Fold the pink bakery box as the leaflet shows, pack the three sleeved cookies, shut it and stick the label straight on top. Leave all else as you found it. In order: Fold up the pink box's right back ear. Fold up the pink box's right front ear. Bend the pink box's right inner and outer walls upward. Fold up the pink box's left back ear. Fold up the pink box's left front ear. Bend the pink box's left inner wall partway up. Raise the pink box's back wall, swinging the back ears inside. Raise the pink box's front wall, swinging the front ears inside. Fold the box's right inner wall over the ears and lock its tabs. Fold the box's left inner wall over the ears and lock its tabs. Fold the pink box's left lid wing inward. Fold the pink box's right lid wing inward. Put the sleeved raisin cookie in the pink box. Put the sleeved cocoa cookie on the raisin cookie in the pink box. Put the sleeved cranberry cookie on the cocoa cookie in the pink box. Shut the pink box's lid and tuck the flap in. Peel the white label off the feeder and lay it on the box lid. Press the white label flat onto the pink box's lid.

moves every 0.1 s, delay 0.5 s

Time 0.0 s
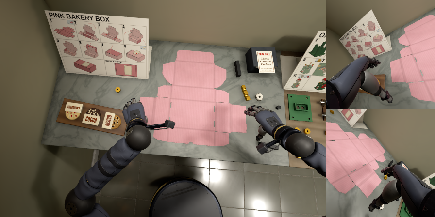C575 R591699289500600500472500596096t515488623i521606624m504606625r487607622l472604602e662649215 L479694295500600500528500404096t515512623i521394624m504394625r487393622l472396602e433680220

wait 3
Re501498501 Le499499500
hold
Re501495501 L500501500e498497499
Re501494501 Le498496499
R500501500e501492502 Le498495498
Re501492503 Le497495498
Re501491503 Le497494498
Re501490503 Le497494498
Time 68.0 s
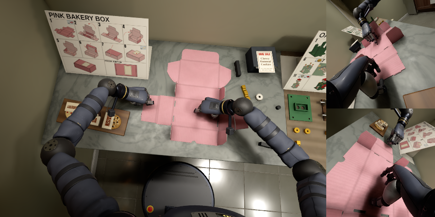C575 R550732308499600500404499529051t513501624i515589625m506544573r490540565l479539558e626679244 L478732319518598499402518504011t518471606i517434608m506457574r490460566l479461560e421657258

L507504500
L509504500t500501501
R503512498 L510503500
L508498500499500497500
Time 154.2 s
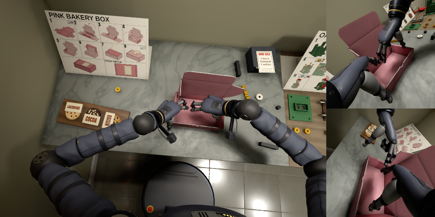C575 R547708303499600500409499541096t515488623i523606624m506607625r490541566l479540559e633671247 L515707298526596493439511422096t515512623i524394624m506392625r490460566l479461559e414657249

R553507506499499509500 L531507510505515506500e531503528
R553508507499499510500 L531512509505514505500
R548507512499499509500 L524523507503511503500
R539506520498500506500 L515537504502508502500
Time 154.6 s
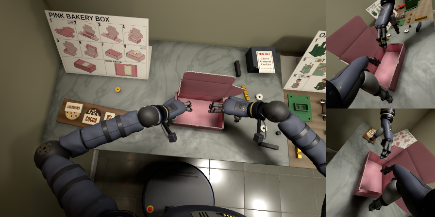C575 R565705301493600503408493538096t515488623i523606624m506607625r490541566l479540559e648666235 L517707298514599493423506437096t515512623i524394624m507393625r490460566l479461559e418655257

R526505532497502504500 L507545502501506501500
R516505542497504502500 L503545502500505500500
R499504539497504501500 L502537502
R479503528498503500500 L501527501
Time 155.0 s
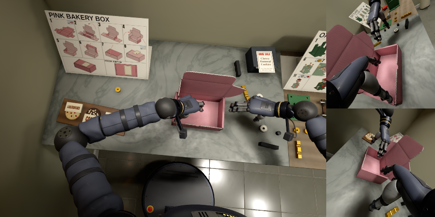C575 R590708303479598502409479536096t515488623i523606624m506607625r490541566l479540559e656662224 L530710303502600499409501459096t515512623i524394624m507394625r490460566l479461559e431656268

R476501514 L500516499
R487499505 L497511497500500501500
Lm500498501
hold
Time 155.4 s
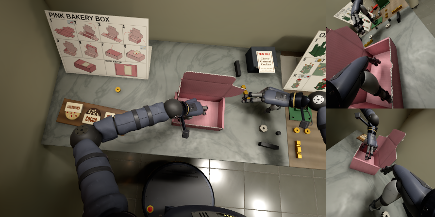C575 R602710313471596500412474539096t515488623i523606624m506607625r490541566l479540559e651664232 L534725304499600500405499468096t515512623i524394624m507394625r490460566l479461559e439663269

Lt502500500m501498501
L498510499m500497502
R500501501
hold
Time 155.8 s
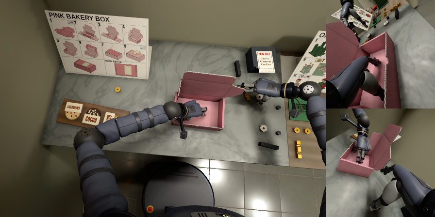C575 R595710323471596499413474542096t515488623i523606624m506607625r490541566l479540559e645665240 L535733304502600502405502469096t514512623i524394624m506394624r490460566l479461559e440666268

R501502503 Lm500496501
Re502497501
Lm500495501
hold
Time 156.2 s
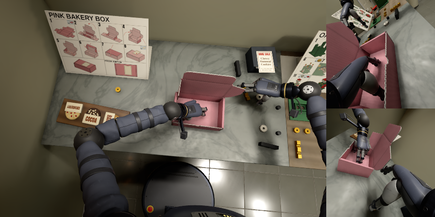C575 R595710323471596499413474542096t515488623i523606624m506607625r490541566l479540559e645666240 L535733305502600502405503469096t515513623i524394624m506395624r490460566l479461559e440666268

Lt502500500
Lm500494500
hold
hold
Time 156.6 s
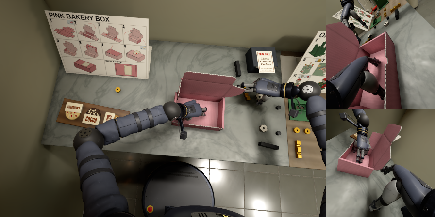C575 R595711323471596499413474542096t515488623i523606624m506607625r490541566l479540559e645665240 L535732305503600502405503470096t515512623i524394624m506395625r490460566l479461559e440666268

Lm500493500
hold
Lt502501499
hold
Lm499493500
Lt501502499m499492500
Lt501504498
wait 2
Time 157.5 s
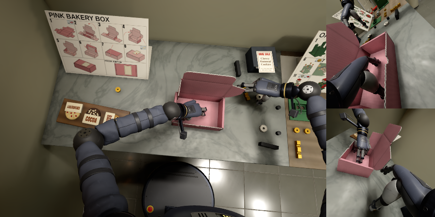C575 R595711323471596499413474542096t515488623i523606624m506607625r490541566l479540559e645665240 L535732305503600502405503469096t515512623i524394624m507395626r490460566l479461559e440666268

Lt500501499m500492499
hold
Lt499500500
Lm500500501
Lm500504502
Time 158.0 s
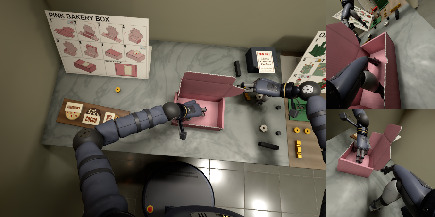C575 R595711323471596499413474542096t515488623i523606624m506607625r490541566l479540559e645665240 L535732305503600502405504469096t516514621i524394624m506394626r490460566l479461559e439666268

Lt499499501m500507503
Lt498499500i500501500m500509503
Lm500511503
Lm500513503
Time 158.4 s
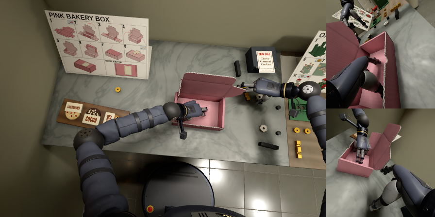C575 R595711323471596499413474542096t515488623i523606624m506607625r490541566l479540559e645665240 L535733305503600502405503469096t516516620i524394624m506386624r490460566l479461559e440666268

Lm500515503
Lm501516503
Lt499498501m501517503
Li500501500m501518503
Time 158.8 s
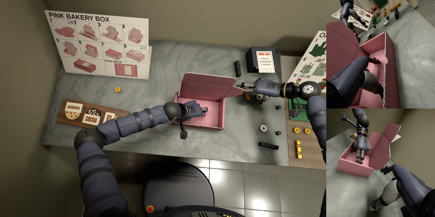C575 R595711323471596499413474542096t515488623i523606624m506607625r490541566l479540559e645665240 L535733305502600502405503469096t515517619i524394624m506384623r490460566l479461559e440666268

Li500503501m501518504
Li500504502m501517504
Li500500501m501517504
Lt500498502i500498500m501515503
Lt501497503i500497499
hold
Lt501497502m500511502
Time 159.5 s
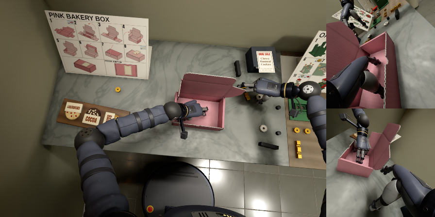C575 R596711323471596499413474542096t515488623i523606624m506607625r490541566l479540559e645665240 L536733305503600502405504469096t514517619i524396624m506391624r490460566l479461559e440666268

Lt501496502m500510502
Lt501495502
Lm500509502
Lt502495502
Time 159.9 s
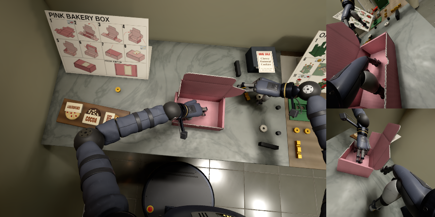C575 R595711323471596499413474542096t515488623i523606624m506607625r490541566l479540559e645665240 L536732305504600502405504469096t514515621i524395625m506396626r490460566l479461559e440666268

Lt502494502m501508502
hold
hold
Lt502494502m500508502
Lm500507502
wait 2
Lm500507501
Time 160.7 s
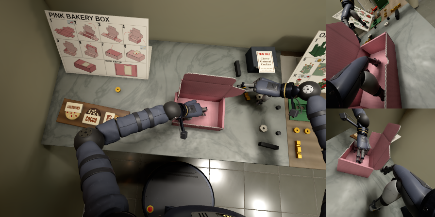C575 R595711323471596499413474542096t515488623i523606624m506607625r490541566l479540559e645665240 L536732305503600502405504470096t515513623i524394624m506395626r490460566l479461559e440666268

hold
Lm501506501
Lt502494502
hold
hold
Lm500506502
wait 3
Lm500506503
Lt502495501
hold
hold
Lm501505502
hold
hold
